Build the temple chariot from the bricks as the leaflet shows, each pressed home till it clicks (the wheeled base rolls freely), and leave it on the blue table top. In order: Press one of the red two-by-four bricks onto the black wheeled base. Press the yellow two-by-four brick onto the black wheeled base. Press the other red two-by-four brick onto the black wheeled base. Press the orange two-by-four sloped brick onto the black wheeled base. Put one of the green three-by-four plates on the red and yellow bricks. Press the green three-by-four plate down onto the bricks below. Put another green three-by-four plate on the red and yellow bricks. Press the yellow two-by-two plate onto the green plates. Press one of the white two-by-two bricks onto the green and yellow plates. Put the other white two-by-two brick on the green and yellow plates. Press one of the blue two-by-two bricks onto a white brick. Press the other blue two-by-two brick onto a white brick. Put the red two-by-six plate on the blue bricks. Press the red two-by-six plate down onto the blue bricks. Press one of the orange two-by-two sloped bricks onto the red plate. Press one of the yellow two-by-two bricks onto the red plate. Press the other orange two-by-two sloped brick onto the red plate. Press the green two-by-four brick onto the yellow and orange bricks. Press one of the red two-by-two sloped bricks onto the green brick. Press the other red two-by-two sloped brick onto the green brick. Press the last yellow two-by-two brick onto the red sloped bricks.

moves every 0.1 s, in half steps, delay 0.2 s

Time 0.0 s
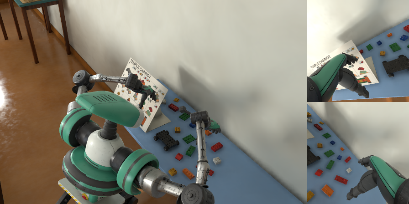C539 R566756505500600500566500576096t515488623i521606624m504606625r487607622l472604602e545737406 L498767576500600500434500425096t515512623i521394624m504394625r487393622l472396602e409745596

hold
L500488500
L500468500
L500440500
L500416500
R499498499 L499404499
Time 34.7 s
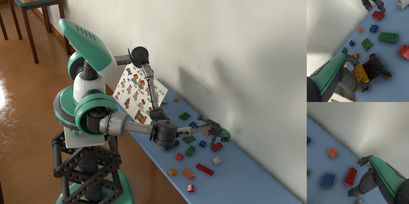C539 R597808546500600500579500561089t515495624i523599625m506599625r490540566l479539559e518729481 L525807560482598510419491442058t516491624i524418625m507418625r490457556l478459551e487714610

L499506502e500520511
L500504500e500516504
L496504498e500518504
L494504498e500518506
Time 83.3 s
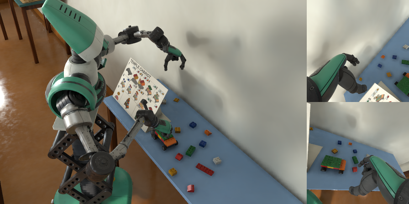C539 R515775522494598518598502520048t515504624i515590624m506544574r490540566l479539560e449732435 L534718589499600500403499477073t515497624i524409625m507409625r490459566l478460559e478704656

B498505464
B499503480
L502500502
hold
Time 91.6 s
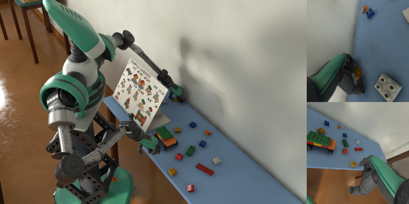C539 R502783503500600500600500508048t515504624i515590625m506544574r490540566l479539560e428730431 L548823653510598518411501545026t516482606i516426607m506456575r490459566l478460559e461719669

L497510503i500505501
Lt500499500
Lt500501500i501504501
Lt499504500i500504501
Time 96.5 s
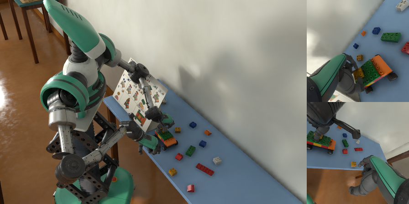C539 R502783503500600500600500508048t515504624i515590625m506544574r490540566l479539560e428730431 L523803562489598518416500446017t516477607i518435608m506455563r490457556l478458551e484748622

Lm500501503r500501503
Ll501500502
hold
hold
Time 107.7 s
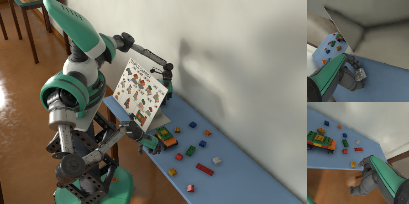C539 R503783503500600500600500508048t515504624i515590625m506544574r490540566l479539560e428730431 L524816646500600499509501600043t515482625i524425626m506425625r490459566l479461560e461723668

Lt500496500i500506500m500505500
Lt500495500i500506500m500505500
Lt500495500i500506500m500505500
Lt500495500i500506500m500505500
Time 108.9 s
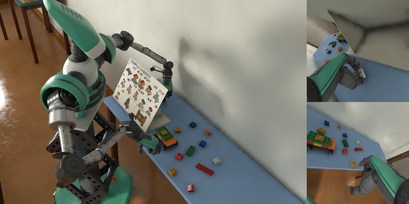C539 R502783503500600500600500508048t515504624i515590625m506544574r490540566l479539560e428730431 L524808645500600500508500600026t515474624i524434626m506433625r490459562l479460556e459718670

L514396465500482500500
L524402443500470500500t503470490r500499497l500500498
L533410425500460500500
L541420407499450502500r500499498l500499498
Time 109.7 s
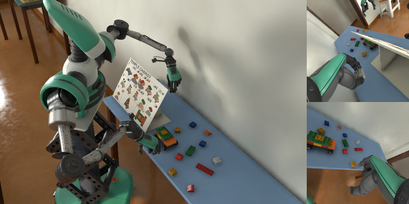C539 R502783503500600500600500508048t515504624i515590625m506544574r490540566l479539560e428730431 L536773619500600501459499591026t515475624i524435625m506434625r490459557l478459552e454705674

L537446387500432500500e548528478
L526462391499428497500
L513478396501426498500
L495506405500422500500
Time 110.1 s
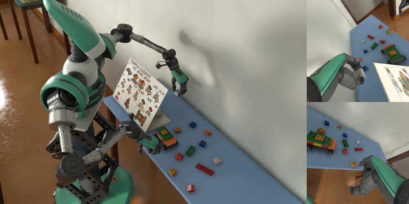C539 R502783503500600500600500508048t515504624i515590625m506544574r490540566l479539560e428730431 L543762596499600500423499564026t515475624i524434625m506434625r490458556l478459551e463710670

L480528416501420498500
L458560430501418498500
L438582445501420498500
L427598457502422501500
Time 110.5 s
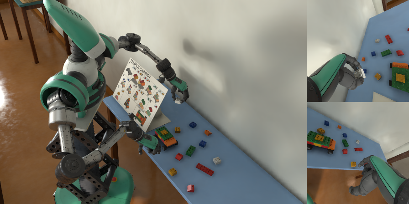C539 R502783503500600500600500508048t515504624i515590625m506544574r490540566l479539560e428730431 L539767579500600500401500515026t515475624i524435625m506434625r490458556l478459551e475722659

L423604466502428501500
L428602471504436502500e508578431
L434594476504444502500e501568436
L453576483504460502500
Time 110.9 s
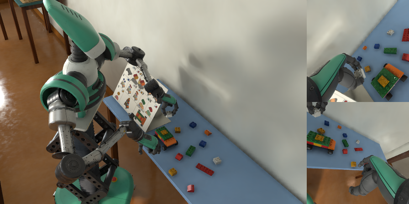C539 R502783503500600500600500508048t515504624i515590625m506544574r490540566l479539560e428730431 L525786571501600499406500466026t515475624i524435625m506434625r490458556l478459551e478739646

L469560490502476501500
L486536498502488501500
hold
hold
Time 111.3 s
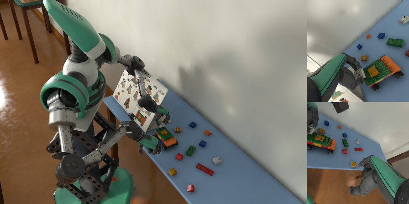C539 R502783503500600500600500508048t515504624i515590625m506544574r490540566l479539560e428730431 L519798569500600500415500447026t515475624i524435625m506434625r490458556l478459551e477747639

L500500500
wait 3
L500502496
L502506490498498499500
L504508486
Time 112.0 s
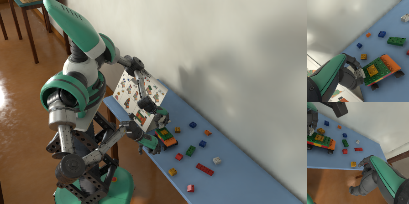C539 R502783503500600500600500508048t515504624i515590625m506544574r490540566l479539560e428730431 L519799568500600500415500447026t515475624i524435625m506434625r490458556l478459551e477747638

L504508486498498499500
L504504491
L503502495501498498500
L502502496
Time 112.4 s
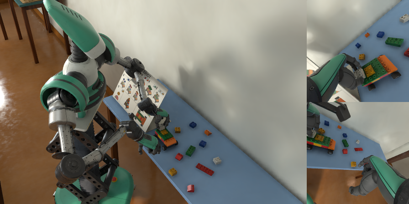C539 R502783503500600500600500508048t515504624i515590625m506544574r490540566l479539560e428730431 L519800566500600499416500446026t515475624i524435625m506434625r490458556l478459551e477748636

hold
L500504500
L500504500
L498504499
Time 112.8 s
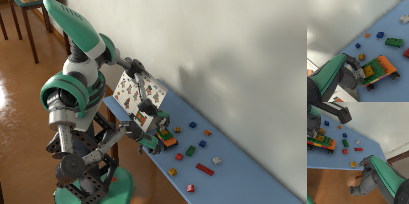C539 R502783503500600500600500508048t515504624i515590625m506544574r490540566l479539560e428730431 L520801565501600500416501445026t515475624i524435625m506434625r490458556l478459551e477749635

L496502498
L496504498
L498506499
L499512502
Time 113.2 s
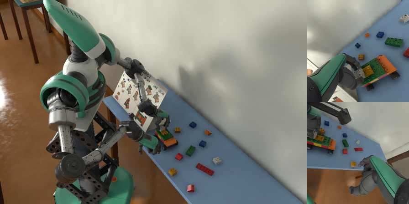C539 R502783503500600500600500508048t515504624i515590625m506544574r490540566l479539560e428730431 L520801565501600500417501445026t515475624i524434625m506434625r490458556l478459551e477749635

L499518502499500502500
L497522501
L497522501
hold
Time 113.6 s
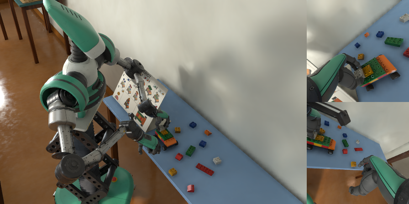C539 R502783503500600500600500508048t515504624i515590625m506544574r490540566l479539560e428730431 L520802565501600499417501445026t515475624i524435625m506434625r490458556l478459551e477749635

hold
L497512503
L497506503
L497504501
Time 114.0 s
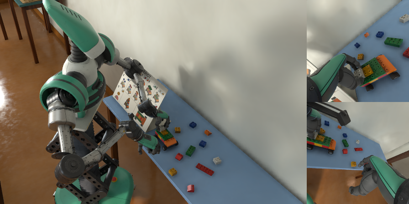C539 R502783503500600500600500508048t515504624i515590625m506544574r490540566l479539560e428730431 L520802565502600499417501445026t515475624i524434625m506434624r490458556l478459551e477749635

hold
hold
hold
Lt502480494i498511497m500509497
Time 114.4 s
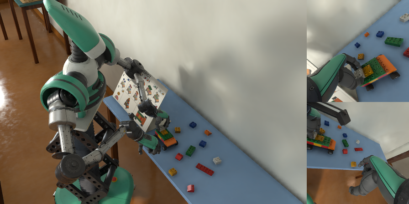C539 R502783503500600500600500508048t515504624i515590625m506544574r490540566l479539560e428730431 L520802565501600499417500445026t515475624i524434625m506434625r490458556l478459551e477749635

L498502499t500495499i500503499m500502499
Lt500501500i500499500m500499500
L500496500t500501500i500499500m500499500
L501482498t500502500i500498500m500499500
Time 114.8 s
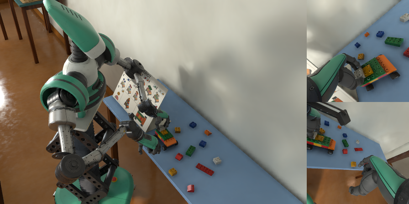C539 R502783503500600500600500508048t515504624i515590625m506544574r490540566l479539560e428730431 L520802566501600499417500445028t515476624i524433626m506432625r490458556l478459551e477749635

L509466495500498500500t500502500i500498500m500498500e515488496
L540460481500490500500t500506500i500493500m500493500r500501502l500501501
L574464468500484500500t500506500i500492500m500493500r501503503l501503503
L600462460500480500500t500504500i500494500r500501506l501502505
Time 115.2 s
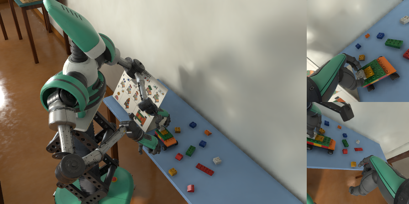C539 R502783503500600500600500508048t515504624i515590625m506544574r490540566l479539560e428730431 L522797564501600499418500443035t515479624i524430626m506429625r490458556l478459551e479748633

L608450466500482500500r500501504l501501503
L595424489r500500503l500500502e546462458
L575398515500498500500r500500502l500500502e541450493
L556380532501506498500r500500502e532446517
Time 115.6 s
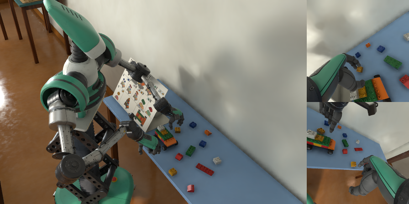C539 R503783503500600500600500508048t515504624i515590625m506544574r490540566l479539560e428730431 L542787558500600500425500434044t515483624i524424626m506424625r490460562l479461555e488744620

L543374540500510500500r500500502e526446525
L535374543500512500500r500500502l501500502e521446530
L530376545500512500500r500500502e519448531
L524386542500512500500r500500502e514450526
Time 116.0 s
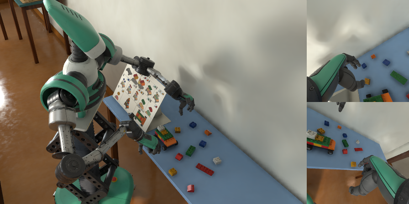C539 R502783503500600500600500508048t515504624i515590625m506544574r490540566l479539560e428730431 L552762565500600500421500438044t515483624i524424626m506424625r490460564l479461558e494733624

L521400536500510500500l500500501e513448524
L516424527500508500500
L510448520
L505474509500502500500
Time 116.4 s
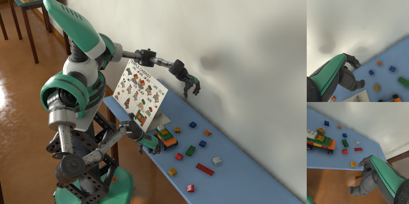C539 R502783503500600500600500508048t515504624i515590625m506544574r490540566l479539560e428730431 L556742573500600500417500444044t515483624i524424626m506424625r490460566l479461559e496723629

L503490503
hold
hold
hold
hold
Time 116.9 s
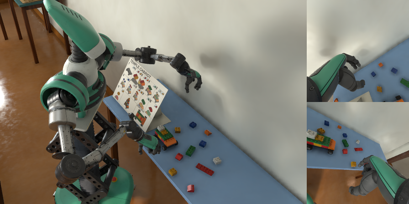C539 R502783503500600500600500508048t515504624i515590625m506544574r490540566l479539560e428730431 L557738574500600500417500445044t515483624i524424626m506424625r490460566l479461559e497722630

hold
L498500499
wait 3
B502497504
B509488517
B520475536
B529464552
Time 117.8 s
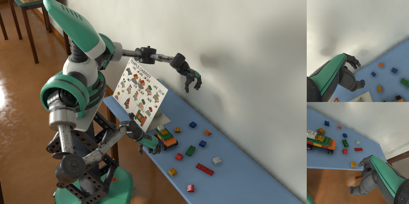C539 R504783504500600500599500510048t515504624i515590625m506544574r490540566l479539560e431730430 L557738576500600499418500443044t515483624i524424626m506424625r490460566l479461559e496722629

B535458561
B536457564
B533461559
B524470546
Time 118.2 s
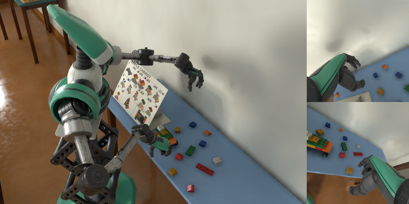C539 R521784499500600501597500526048t515504624i515590625m506544574r490540566l479539560e460730416 L562738578500600500428500431044t515483624i524424626m506424625r490460566l479461559e493722624

B514482527
hold
hold
hold
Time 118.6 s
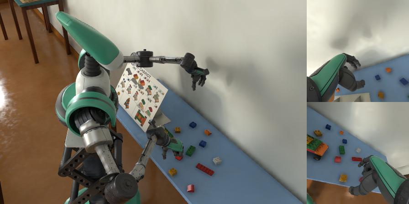C539 R531784500499600501594500534048t515504624i515590625m506544574r490540566l479539560e476730411 L565739582500600500434500425044t515483624i524424626m506424625r490460566l479461559e491722621

hold
hold
hold
R500510500e493522502 L500510500e502504504
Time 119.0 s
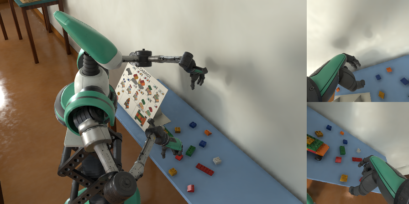C539 R530783500500600500594500534048t515504624i515590625m506544574r490540566l479539560e477730411 L564738583500600500434500425044t515483624i524424626m506424625r490460566l479461559e491722621

R497526503e488552505 L499526502e504518508
R496546502e484576507 L499546502e505534509
R500554500e484582507 L502556501e507542511
R501554498499500502500e486580507 L503556500e507540511
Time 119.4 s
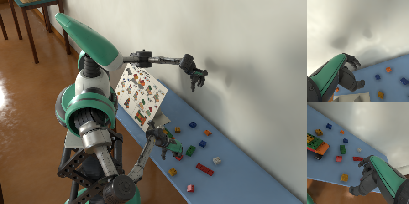C539 R530787500500600500594500534048t515504624i515590625m506544574r490540566l479539560e475735412 L564742583500600500434500425044t515483624i524424626m506424625r490460566l479461559e492723621

R501552498e489574507 L500552500e507538511
R500542500500500500500e491566505 L500540500500500500500e509534511
R499538502e491566505 L497536500e509532511
R499530502e489568507 L497528500e512528510
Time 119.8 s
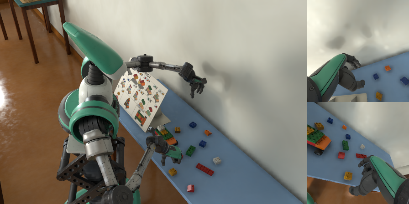C539 R530798500499600500594501534048t515504624i515590625m506544574r490540566l479539560e472751413 L564754583500600500434500425044t515483624i524424626m506424625r490460566l479461559e493732624

Re489558509 Le509518508
L500500500
R500496500500500497500
hold
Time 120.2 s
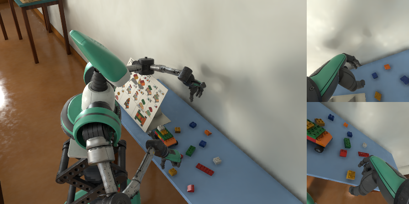C539 R530803500499600500594501534048t515504624i515590625m506544574r490540566l479539560e470765415 L564758583500600500434500425044t515483624i524424626m506424625r490460566l479461559e495738626

hold
hold
hold
Rt500498501i502503501m500500507
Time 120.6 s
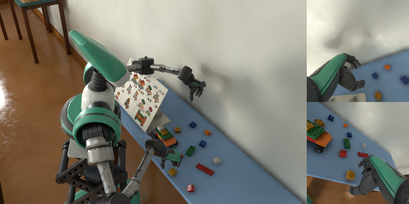C539 R530803500500600500594500534048t515504624i515590625m506544574r490540566l479539560e470764415 L564758583500600500434500425044t515483624i524424626m506424625r490460566l479461559e495737626

Rt500492501i505508501m499506526
Rt500488500i506513500m499531545
Rt500488498i506512498m501556542
Rt500492498i504506499m501550523
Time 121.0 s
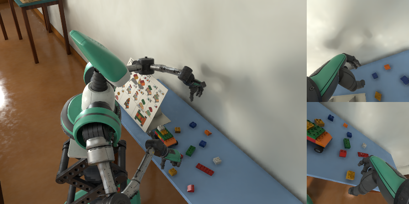C539 R530803500500600500594500534064t515496625i519599626m505550602r490540566l479539560e470764415 L564758583500600500434500425044t515483624i524424626m506424625r490460566l479461559e495737626

Ri503503499m500530505
Rm500515500
Rm500508500
hold
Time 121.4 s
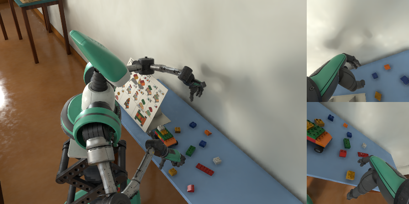C539 R530803500500600500594500534096t515488623i524603625m506602625r490540566l479539560e470764415 L564758583500600500434500425044t515483624i524424626m506424625r490460566l479461559e495737626

R506496502t500510502i500497500m500493500
R516486506t500516502i500492500m500488500
R539482512t500515501i500492500m500489500
R570490522500498500500t500511500m500489500
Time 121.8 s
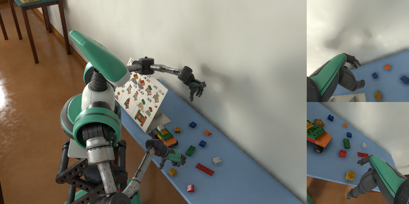C539 R531802500500600500594500534092t515493624i523599627m506602626r490540566l479539560e470765415 L564758583500600500434500425044t515483624i524424626m506424625r490460566l479461559e495737626

R598504533t500509500i500493499m500488500 L500500500
R616514540500496500500t500505500i500491500
R624516542500496500500t500504500
R627516542500496500500t500506500i500501500r500500499
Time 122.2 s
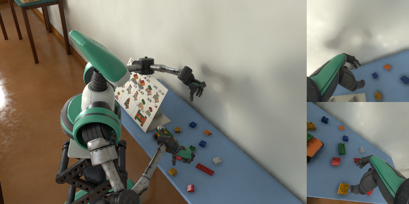C539 R549802506500600500593500535062t515509625i523587626m506585626r490540566l479539560e482770426 L564758583500600500434500425044t515483624i524424626m506424625r490460566l479461559e495737626

R626516540t500499500i500501500r499500500
R623516540500496497500t500501500m500498500
R617518538t500509499i500494499m500494499r500500498l500501498
R607518535500498497500t500499500i500498500m501500500r501500500l500501500
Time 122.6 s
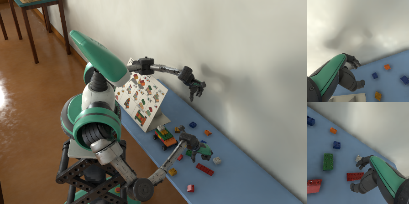C539 R574805514498600500593502538058t515511625i523586626m506583626r490540566l479539560e496770443 L564758583500600500434500425044t515483624i524424626m506424625r490460566l479461559e495737626

R586520528t500497500i500498500m500502500l500500501
R558522518500498497500r500500501
R532520509
R513512503
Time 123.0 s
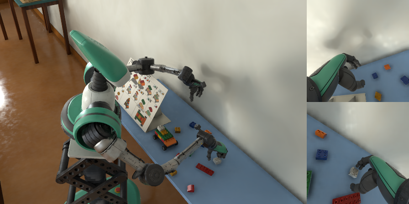C539 R591808520498600500592502539056t515512625i523583626m506583625r491540566l479539560e504766455 L564758583500600500434500425044t515483624i524424626m506424625r490460566l479461559e495737626

hold
hold
hold
hold
hold
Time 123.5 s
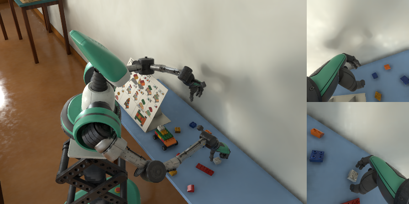C539 R594810521499600500592501540057t515510625i523583626m506583625r490540566l479539560e505765459 L564758583500600500434500425044t515483624i524424626m506424625r490460566l479461559e495737626

hold
R502510501501500498500t500505500i500496500m500495500
R503522503
R503526503t500505500i500496500m500495500
R502520501t500504500i500495500m500495500
R500512500t500504500i500495500m500495500
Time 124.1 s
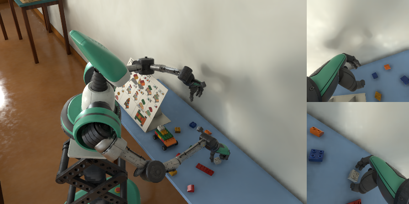C539 R595814521500600500592500540049t515515625i523579626m506578625r490540566l479539560e505766460 L564758583500600500434500425044t515483624i524424626m506424625r490460566l479461559e495737626

Rt500504500i500494500m500495500
Rt500504500i500493500m500495500
Rt500505500i500494500m500495500
Rt500505500i500493500m500495500
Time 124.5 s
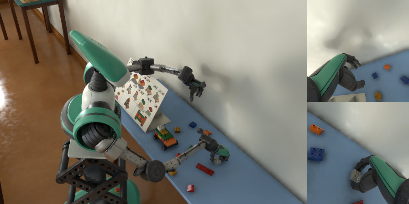C539 R595815521500600500592500539038t515519625i523572626m506572625r490540566l479539560e505766460 L564758583500600500434500425044t515483624i524424626m506424625r490460566l479461559e495737626

Rt500505500i500493500m500495500
Rt500505500i500493500m500495500
Rt500500499i500499500m500495500
Rt501513497i499493498m500496498r500500499l500500499
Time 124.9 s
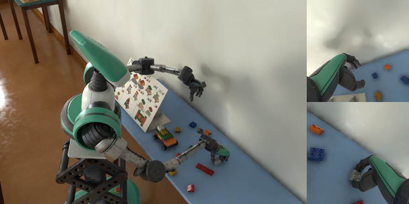C539 R595815521500600500592500539029t515522625i524566626m506567626r490540566l479539560e505766460 L564758583500600500434500425044t515483624i524424626m506424625r490460566l479461559e495737626

R498498499t502525493i498488496m500492496r500500497l500500497
R494482500t503533489i498484494m500488494l501500497
R486464507r500500497e503494484
R462454520501498498500i498483494m499486494r500500497l501501497
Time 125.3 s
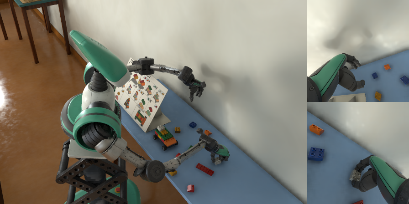C539 R594814521500600500592500539026t515524624i523565626m506566625r490540564l479539558e505766459 L564758583500600500434500425044t515483624i524424626m506424625r490460566l479461559e495737626

R433456533500494500500
R406462544500492500500r500500497l500500498
R392468550500492500500t504531489r500500497l500500498
R384476554500492503500
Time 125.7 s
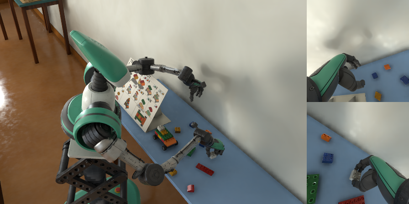C539 R583806527501600500591499542025t515525624i524565626m506566625r490540561l479540555e502768454 L564758583500600500434500425044t515483624i524424626m506424625r490460566l479461559e495737626

R384476557500492503500r500501498l500501498
R384476557500492503500e482518503
R383476556499492502500e485516508
R384478554499492502500r499501499l500501499e487516515
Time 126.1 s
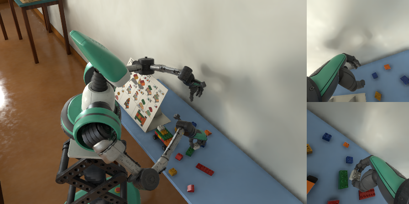C539 R559801538501600501588499547025t515525624i524565626m506566625r491541558l479540552e497773453 L564758583500600500434500425044t515483624i524424626m506424625r490460566l479461559e495737626

R387478554500492500500
R398482550502492501500
R411490543499494502500r500501499l500501499
R435504531499496502500
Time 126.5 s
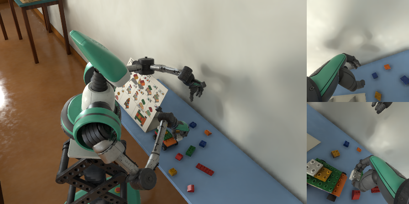C539 R537797548501600501586499552025t515525624i524565626m506566625r490541557l478541552e494777457 L564758583500600500434500425044t515483624i524424626m506424625r490460566l479461559e495737626

R460512519
R482510509
hold
hold
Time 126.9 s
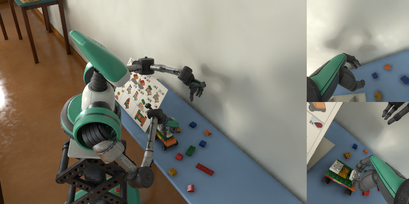C539 R528798553501600500585499553025t515525624i524565626m506566625r490542556l478542551e492779460 L564758583500600500434500425044t515483624i524424626m506424625r490460566l479461559e495737626

hold
R500500500500498500500
hold
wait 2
R499504502500504500500
